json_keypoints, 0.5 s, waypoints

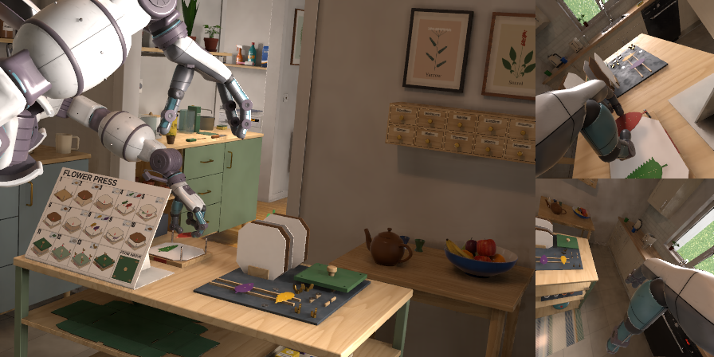R 393 -514 532, 1 -1 -100, 100 0 1, 119, tips 21 -14 152, 30 130 154, 6 130 155. L 578 303 83, 0 0 -100, -67 74 0, 20, tips 25 -30 133, 26 -86 135, 9 -55 80. Base. Camera 69 -1783 687, 34 92 -18, 94 -33 8
{"right": {"points": [391.6, -513.0, 652.3, 323.3, -514.1, 531.6, 462.3, -514.0, 533.0], "thumb": [21.3, -13.6, 151.9], "index": [29.9, 129.6, 153.6], "middle": [5.8, 130.3, 154.5]}, "left": {"points": [577.8, 302.6, 203.2, 564.2, 317.2, 83.2, 591.0, 287.8, 83.1], "thumb": [24.6, -30.3, 133.4], "index": [25.8, -85.7, 135.1], "middle": [8.6, -55.3, 80.5]}, "base": [0.0, 0.0, 0.000]}

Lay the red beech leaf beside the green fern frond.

{"right": {"points": [391.5, -512.9, 652.2, 323.1, -514.1, 531.6, 462.1, -514.0, 532.9], "thumb": [21.2, -13.5, 151.9], "index": [30.0, 129.5, 153.6], "middle": [5.7, 130.2, 154.5]}, "left": {"points": [584.3, 326.8, 155.0, 576.1, 336.8, 35.1, 592.8, 318.5, 35.0], "thumb": [25.0, -33.8, 132.3], "index": [26.3, -82.5, 134.0], "middle": [8.6, -55.3, 80.4]}, "base": [-0.2, 0.1, 0.000]}
